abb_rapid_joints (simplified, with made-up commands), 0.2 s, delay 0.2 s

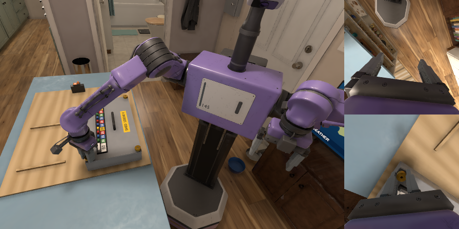R joints 127 -12 -36 102 67 -55 137, 477 -405 910, 0 0 -100, 2 -100 0, 26. L joints 148 65 67 137 -13 -116 107, 301 197 1134, 0 0 -100, 0 100 0, 94. Torso joints 764. Base. Camera 743 55 1562, -69 -29 -66, -46 88 9
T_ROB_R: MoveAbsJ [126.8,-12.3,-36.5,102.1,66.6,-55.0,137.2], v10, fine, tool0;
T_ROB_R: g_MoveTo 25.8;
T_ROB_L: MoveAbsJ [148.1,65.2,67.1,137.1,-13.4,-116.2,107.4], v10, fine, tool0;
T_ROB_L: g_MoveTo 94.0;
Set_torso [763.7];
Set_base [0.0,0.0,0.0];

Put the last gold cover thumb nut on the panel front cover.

T_ROB_R: MoveAbsJ [129.6,-8.2,-32.5,102.1,58.5,-51.1,103.3], v100, fine, tool0;
T_ROB_R: g_MoveTo 36.8;
Set_base [-0.1,0.0,0.0];
